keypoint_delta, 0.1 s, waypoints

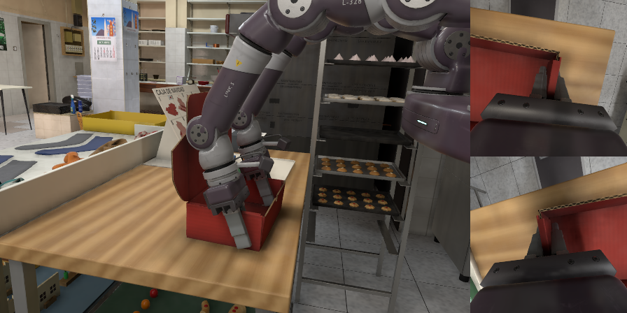R 105 325 850, 38 92 -8, -30 4 -95, 15. L 33 327 630, 36 92 -13, -30 -1 -95, 13. Base. Camera 347, 1 25 97, 100 -4 0

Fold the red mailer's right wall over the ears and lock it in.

R496513500511495494513495503 L502510502508496501503497483 B500500500
